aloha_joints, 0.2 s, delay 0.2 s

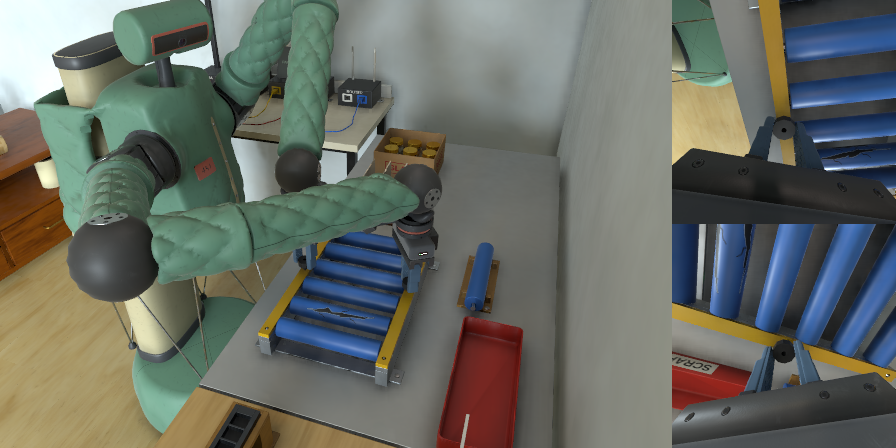R joints -63 129 67 108 -75 84 -158, 742 -275 87, -1 0 -100, -51 86 0, 28. L joints 143 -10 -123 107 -36 48 148, 516 -269 85, 0 0 -100, 93 -36 0, 28. Torso joints 449. Base. Camera 880 -1078 760, -28 78 -55, 95 32 -3
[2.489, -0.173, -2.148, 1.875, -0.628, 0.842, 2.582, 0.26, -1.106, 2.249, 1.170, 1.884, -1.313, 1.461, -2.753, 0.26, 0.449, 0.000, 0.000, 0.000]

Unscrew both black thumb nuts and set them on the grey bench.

[2.490, -0.172, -2.146, 1.874, -0.627, 0.845, 2.581, 0.12, -1.102, 2.247, 1.170, 1.884, -1.310, 1.464, -2.755, 0.12, 0.449, 0.000, 0.000, 0.000]
